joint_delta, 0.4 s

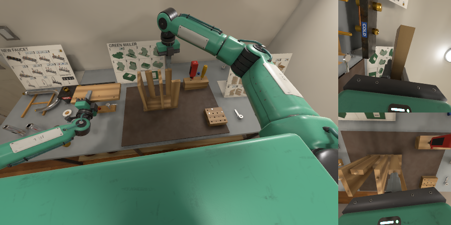R joints 83 19 -75 73 81 -101 -138, 691 -91 298, -3 -1 -100, 17 -99 0, 0. L joints 45 70 -84 115 -50 -55 30, 613 369 211, 100 -1 0, 0 -1 100, 18. Torso joints 791. Base. Head -9 58. Camera 122 -8 707, 52 -8 -85, -15 -99 0

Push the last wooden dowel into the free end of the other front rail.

R485499493494491514494500 L502498501498502502501482 T499 B500500500
